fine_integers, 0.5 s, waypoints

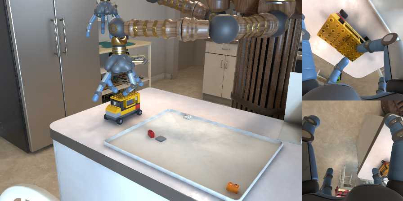R 752 -351 1233, 0 0 -100, 0 100 0, 195, tips 0 -110 179, 109 0 179, 0 109 179, -109 0 179. L 819 159 1034, 0 0 -100, -50 86 0, 37, tips 0 28 164, 141 0 162, 0 -29 163, -144 0 159. Base. Camera 1128 1309 1439, -35 -87 -35, -93 37 1
75153,-35111,123266,-2,-31391,4,19540,0,-10960,17892,10939,2,17899,0,10940,17898,-10943,2,17897,81864,15916,103390,-8179,30330,3,3727,0,2775,16351,14071,4,16225,-7,-2912,16316,-14447,2,15862,0,0,0

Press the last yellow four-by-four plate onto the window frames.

75117,-35073,123284,-3,-31382,2,19540,0,-10955,17894,10935,2,17900,0,10937,17900,-10937,3,17900,81864,15916,102590,-8182,30326,77,1981,0,2233,16261,14573,4,15755,-7,-1601,16311,-14582,3,15740,-69,-27,-5
